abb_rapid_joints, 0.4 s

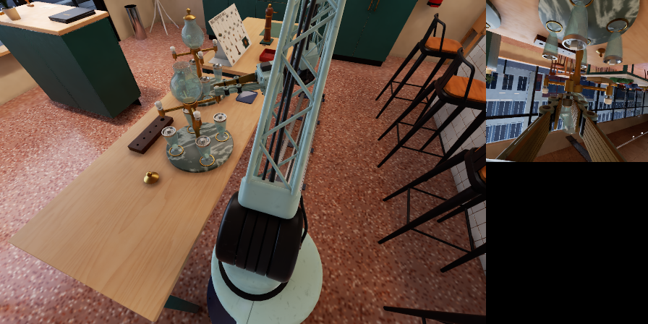R joints 85 45 116 61 92 16, 369 -500 284, 84 54 -12, -54 84 0, 22. Torso joints 54. Base. Camera 9 140 727, 24 -58 -78, -93 -38 0
MoveAbsJ [85.3,45.4,116.4,61.3,92.0,16.4], vmax, fine, tool0;
g_MoveTo 21.7;
Set_torso [54.1];
Set_base [0.0,0.0,0.0];

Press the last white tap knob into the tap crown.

MoveAbsJ [85.4,46.9,116.0,61.4,92.8,15.5], vmax, fine, tool0;
g_MoveTo 9.8;
Set_base [0.0,-0.1,0.0];
